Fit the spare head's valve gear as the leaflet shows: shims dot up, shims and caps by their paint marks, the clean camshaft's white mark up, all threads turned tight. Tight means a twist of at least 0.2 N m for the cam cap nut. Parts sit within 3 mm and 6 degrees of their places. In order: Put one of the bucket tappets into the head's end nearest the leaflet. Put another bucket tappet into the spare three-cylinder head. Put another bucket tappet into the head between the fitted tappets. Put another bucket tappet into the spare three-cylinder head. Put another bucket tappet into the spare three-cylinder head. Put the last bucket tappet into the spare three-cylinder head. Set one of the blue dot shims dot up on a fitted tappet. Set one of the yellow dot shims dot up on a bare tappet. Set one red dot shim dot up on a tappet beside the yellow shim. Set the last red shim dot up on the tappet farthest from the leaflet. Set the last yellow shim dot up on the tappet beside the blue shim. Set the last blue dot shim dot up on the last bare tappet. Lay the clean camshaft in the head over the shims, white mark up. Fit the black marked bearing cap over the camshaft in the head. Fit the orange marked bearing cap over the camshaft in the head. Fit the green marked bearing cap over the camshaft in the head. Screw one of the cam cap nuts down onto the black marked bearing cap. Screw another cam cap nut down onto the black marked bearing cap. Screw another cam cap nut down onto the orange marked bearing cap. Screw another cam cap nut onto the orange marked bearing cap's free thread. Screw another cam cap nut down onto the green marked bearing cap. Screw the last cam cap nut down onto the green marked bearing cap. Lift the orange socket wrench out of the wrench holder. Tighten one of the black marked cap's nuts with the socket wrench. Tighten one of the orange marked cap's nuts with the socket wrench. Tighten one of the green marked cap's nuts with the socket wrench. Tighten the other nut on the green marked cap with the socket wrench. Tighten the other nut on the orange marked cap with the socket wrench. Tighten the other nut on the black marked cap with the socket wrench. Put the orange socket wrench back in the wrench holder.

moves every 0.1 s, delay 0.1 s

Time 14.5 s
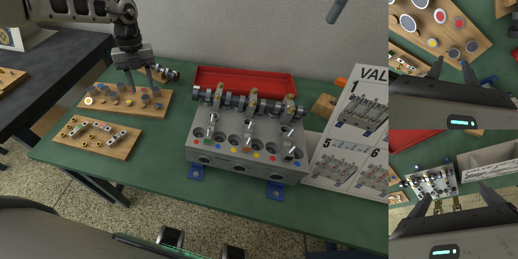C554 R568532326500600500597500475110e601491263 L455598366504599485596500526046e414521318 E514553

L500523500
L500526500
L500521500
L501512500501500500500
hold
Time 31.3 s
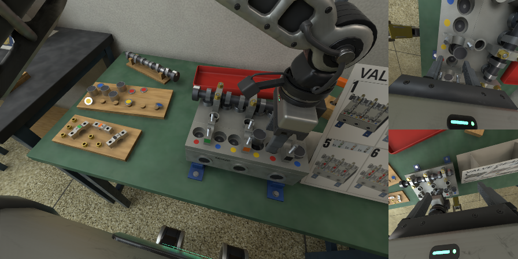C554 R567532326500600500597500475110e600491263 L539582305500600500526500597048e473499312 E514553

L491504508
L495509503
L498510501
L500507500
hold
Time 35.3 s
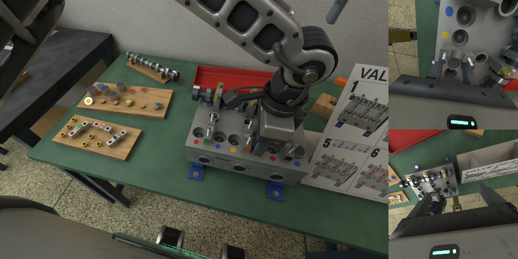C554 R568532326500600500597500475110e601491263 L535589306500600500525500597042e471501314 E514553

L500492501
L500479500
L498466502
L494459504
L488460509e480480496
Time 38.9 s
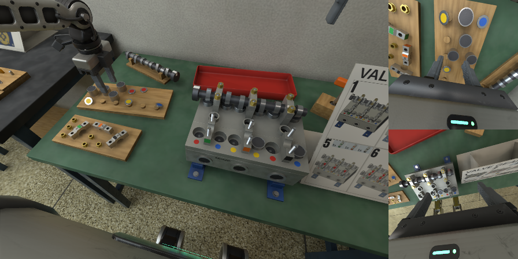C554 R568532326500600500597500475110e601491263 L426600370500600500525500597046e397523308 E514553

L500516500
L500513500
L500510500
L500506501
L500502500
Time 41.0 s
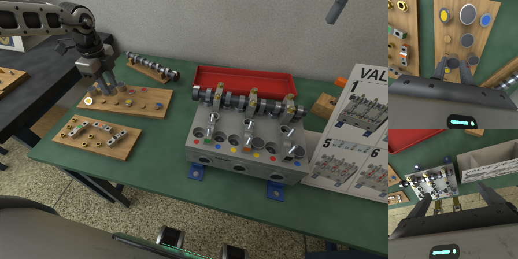C554 R568532326500600500597500475110e601491263 L427599369500600500525500597031e397523307 E514553

L529465477
L534472472
L538478470
L540482469
L541485468e507489503
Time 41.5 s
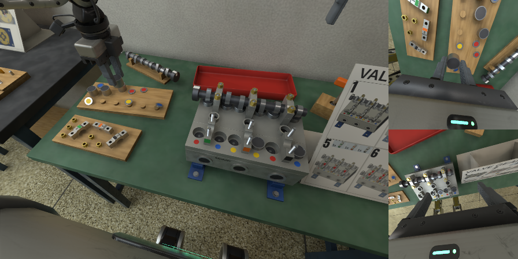C554 R568533326500600500597500475110e601491263 L443582356500600500525500597031e395515304 E514553

L542487468e512486506
L543489468e515486508
L543489469e519487510
L544489471e524487512
L545489472e528485513
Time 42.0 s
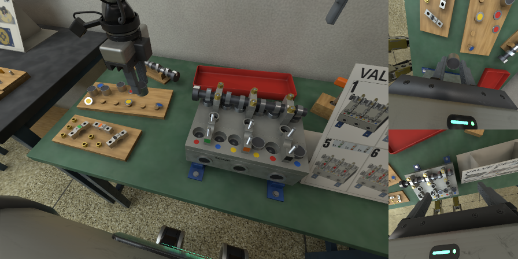C554 R568532326500600500597500475110e601491263 L466575339499600500525500597031e402508307 E514553

L545489473e532485513
L546488474e536485512
L547489476e539486511
L548489478e542487509
L548489479e544488507
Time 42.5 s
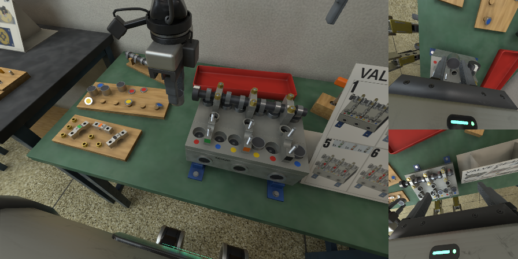C554 R567532326500600500597500475110e601491263 L490569324499600500525500597031e421500314 E514553

L548488480e546489504
L549489481e547491501
L550491482
L550493482
L550498482
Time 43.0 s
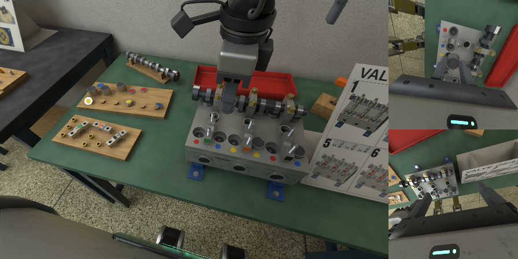C554 R568532326500600500597500475110e600491263 L517563313499600500525500597031e446494316 E514553

L548505482
L542515485
L534524489
L521534493
L511539496e516516500
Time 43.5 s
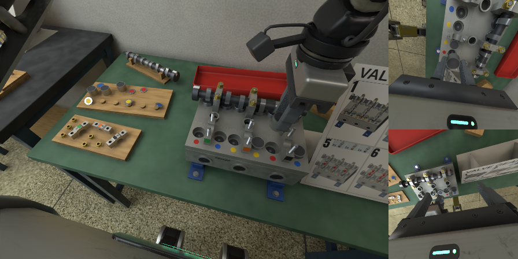C554 R567532326500600500597500475110e600491263 L541568305499600500525500597031e471498312 E514553

L504535499
L500527500
L499515500
hold
hold
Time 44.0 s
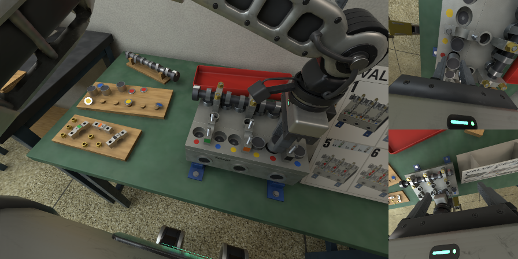C554 R568532326500600500597500475110e600491263 L543584303500600500525500597031e476505313 E514553

hold
L500501501
L500503501
L499504501
L499504500
L500505500
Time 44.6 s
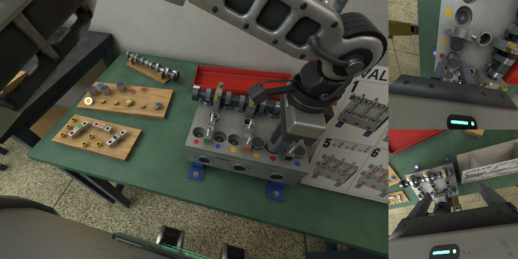C554 R568532326500600500597500475110e600491263 L543585304500600500525500597031e476506313 E514553

L500505500
L500504500
L500504500
L500505500
L500505500
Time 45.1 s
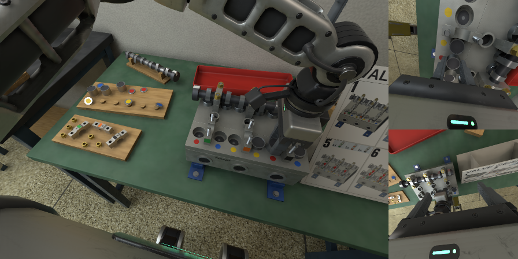C554 R568532326500600500597500475110e601491263 L543588304500600500525500597031e476507313 E514553

L500503500
hold
hold
L500500500500500500511
hold
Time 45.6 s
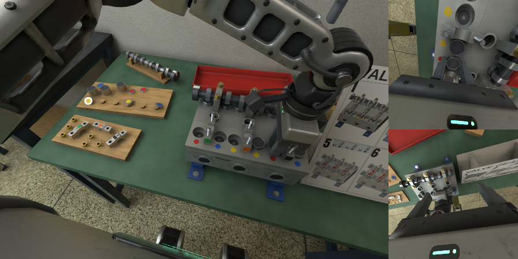C554 R568532326500600500597500475110e601491263 L543589304500600500525500597031e477508314 E514553

hold
hold
L500498500
L500486500
L499472501
L496459503
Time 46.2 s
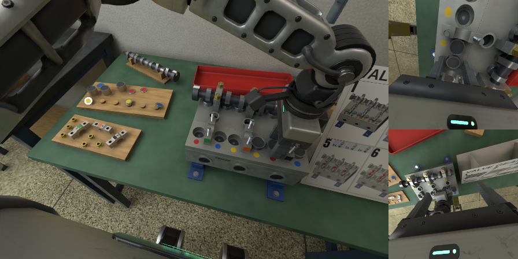C554 R568532326500600500597500475110e600491263 L543587304500600500525500597042e476507313 E514553

L492453506
L484456510
L477464515
L469476522500500500500
L463487526e461492506
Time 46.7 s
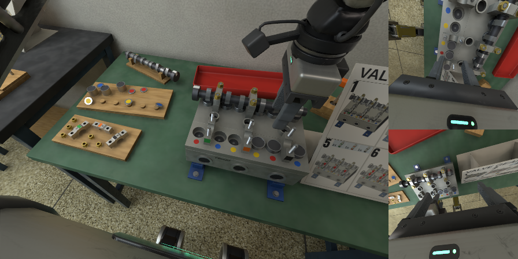C554 R568532326500600500597500475110e601491263 L537565308500600500525500597042e466497313 E514553

L458497529e458497506
L456504530e457503507
L455510531e458508506
L455514531500500501504e460510504
L456515531e461512502
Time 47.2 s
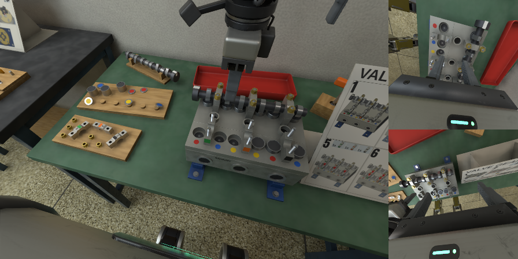C554 R567532326500600500597500475110e601491263 L515564324500600500525500597042e443497317 E514553

L456515531e463512500
L456515530e465512498
L456515530e467512496
L456515531
L456515531
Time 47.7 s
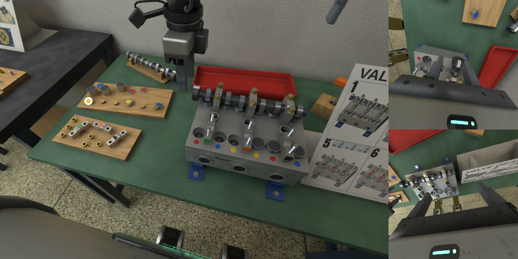C554 R568532326500600500597500475110e601491263 L491572341500600500526500597046e424503317 E514553

L456515531
L456515530
L456515530
L456515530e485510495
L456515531e488508495
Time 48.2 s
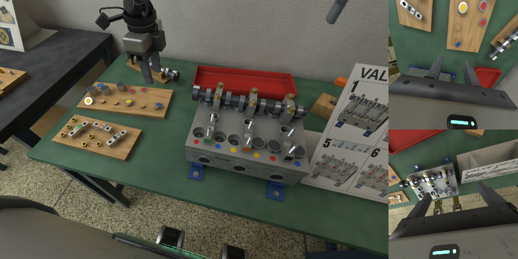C554 R568532326500600500597500475110e601491263 L467580357500600500526500597046e410511314 E514553

L456515530
L456517530
L457518530
L458520529
L461521527
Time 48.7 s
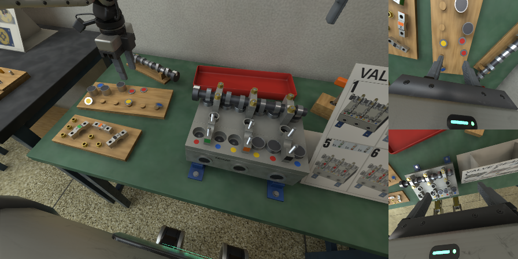C554 R568532326500600500597500475110e601491263 L443589374500600500525500597046e407518313 E514553

L471522521
L483519513
L493511506
hold
hold
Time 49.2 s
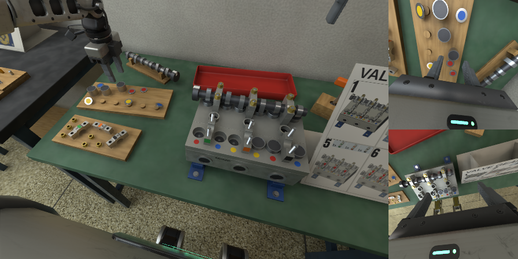C554 R568532326500600500597500475110e601491263 L429599383500600500525500597046e410526316 E514553

hold
L500510500
L501519500
L501520500
L501515500
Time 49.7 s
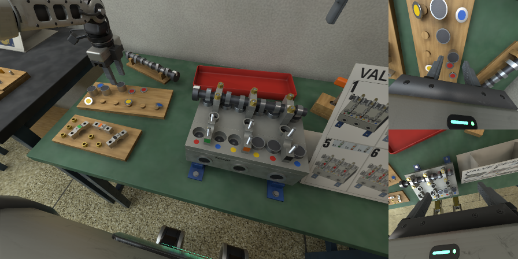C554 R568532326500600500597500475110e601491263 L429603383500600500526500597046e410528316 E514553

L500513500
L500511500
L500507500
hold
hold
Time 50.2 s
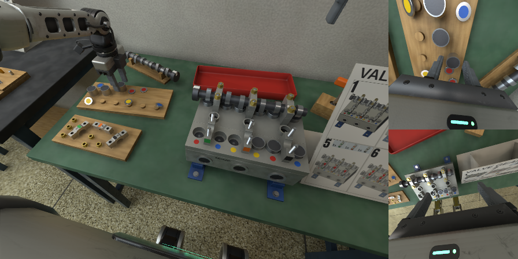C554 R567532326500600500597500475110e601491263 L430609383500600500525500597046e412531317 E514553

L500500500500500500460
L500500500500500500460
L500500500500500500468
hold
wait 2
L500485499
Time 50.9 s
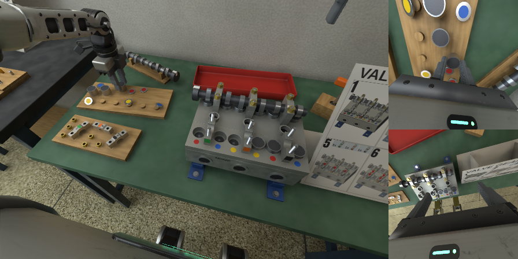C554 R568532326500600500597500475110e601491263 L430609383500600500525500597031e412531317 E514553

L502471497
L507461488e486474492
L514460477
L520466467
L525474460
